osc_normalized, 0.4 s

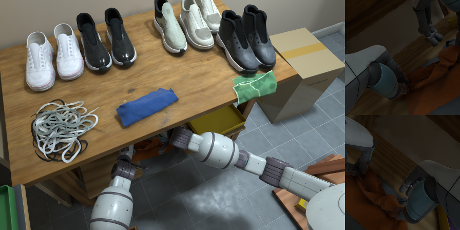R 900 138 424, 18 2 -98, 97 14 18, 42, tips 21 27 153, 30 89 155, 6 90 155. L 920 292 392, 39 -11 -92, -88 26 -40, 0, tips 22 -47 154, 31 -64 155, 6 -61 153. Base. Camera 342 345 1495, 50 -25 -83, -43 -90 1

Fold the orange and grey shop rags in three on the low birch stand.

[0.010, 0.026, -0.077, 0.006, 0.000, -0.006, 0.30, 0.000, 0.000, 0.000, 0.000, 0.000, 0.000, 0.000, 0.000, 0.000, 0.000, 0.000, 0.000, 0.000, 0.000, 0.000, 1.00, 0.000, 0.000, 0.000, 0.000, 0.000, 0.000, 0.000, 0.000, 0.000, 0.000, 0.000, 0.000]
